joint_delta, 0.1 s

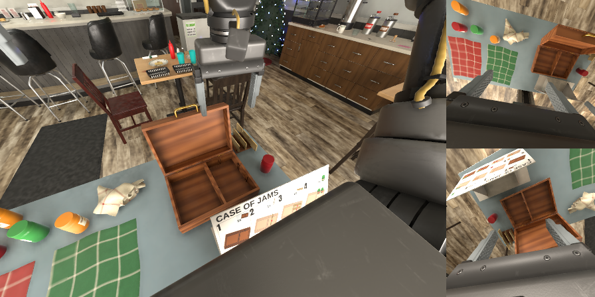R joints 145 27 -100 119 -79 51 -168, 377 -170 488, 0 0 -100, 16 99 0, 101. L joints 157 3 -144 74 -84 74 129, 488 200 596, 0 0 -100, 0 -100 0, 110. Torso joints 778. Base. Head -26 49. Camera 120 -34 671, 60 -29 -75, -43 -90 0

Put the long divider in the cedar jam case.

R530516408491539489532496 L499501502501500499501500 B500500500
